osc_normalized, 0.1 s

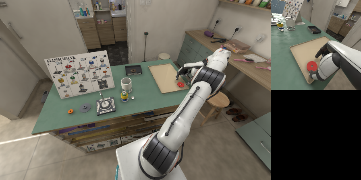R 458 -476 54, -16 34 -93, 91 42 0, 43, tips 21 22 177, 21 111 178, 9 62 105, -14 57 94, -30 56 84. Camera 14 125 647, 62 -24 -75, -37 -93 0

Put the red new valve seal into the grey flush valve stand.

[-0.022, 0.010, -0.032, 0.000, 0.000, 0.000, 0.36, 0.000, 0.000, 0.000, 0.000, 0.000, 0.000, 0.000, 0.000, 0.000, 0.000, 0.000, 0.000, 0.000, 0.000, 0.000]
